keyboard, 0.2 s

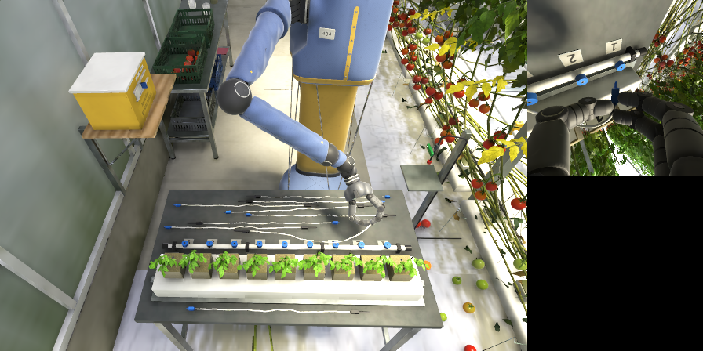R 388 1138 691, 38 57 -73, 85 -52 4, 2, tips 0 -15 159, 15 13 161, -15 7 159. Base. Camera 2056, -3 77 64, 100 4 0

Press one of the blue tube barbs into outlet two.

> a9 r4 s5 k6 q4 j3 x2
